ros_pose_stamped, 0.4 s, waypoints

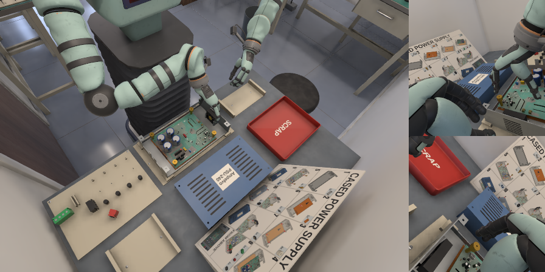R 403 -3 96, 0 -1 -100, 100 1 0, 81, tips 13 -8 104, 17 86 105, 3 88 105. L 381 128 152, -13 -49 -86, -83 53 -18, 20, tips 13 -23 104, 18 -56 105, 4 -55 106. Base. Camera 699 -352 731, -31 37 -88, 65 75 8
right_pose: {position: {x: 0.4033, y: -0.0027, z: 0.0964}, orientation: {x: 0.704, y: 0.710, z: -0.005, w: 0.003}}
right_gripper: {position: 0.0806}
right_thumb: {thumb_x: 0.0125, thumb_y: -0.0079, thumb_z: 0.1037}
right_index: {index_x: 0.0175, index_y: 0.0856, index_z: 0.1054}
right_middle: {middle_x: 0.0033, middle_y: 0.0883, middle_z: 0.1051}
left_pose: {position: {x: 0.3811, y: 0.1279, z: 0.1518}, orientation: {x: 0.442, y: -0.857, z: 0.197, w: 0.175}}
left_gripper: {position: 0.0201}
left_thumb: {thumb_x: 0.0125, thumb_y: -0.0229, thumb_z: 0.1044}
left_index: {index_x: 0.0181, index_y: -0.0559, index_z: 0.1053}
left_middle: {middle_x: 0.0036, middle_y: -0.0553, middle_z: 0.1056}
base: {forward: 0.0000, left: 0.0000, turn_left: 0.000}

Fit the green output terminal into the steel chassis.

right_pose: {position: {x: 0.4009, y: -0.1046, z: 0.0965}, orientation: {x: 0.701, y: 0.712, z: -0.027, w: 0.024}}
right_gripper: {position: 0.0453}
right_thumb: {thumb_x: 0.0126, thumb_y: 0.0145, thumb_z: 0.1045}
right_index: {index_x: 0.0174, index_y: 0.0674, index_z: 0.1050}
right_middle: {middle_x: 0.0034, middle_y: 0.0685, middle_z: 0.1051}
left_pose: {position: {x: 0.3809, y: 0.1258, z: 0.1522}, orientation: {x: 0.442, y: -0.858, z: 0.197, w: 0.174}}
left_gripper: {position: 0.0200}
left_thumb: {thumb_x: 0.0122, thumb_y: -0.0225, thumb_z: 0.1046}
left_middle: {middle_x: 0.0037, middle_y: -0.0556, middle_z: 0.1056}
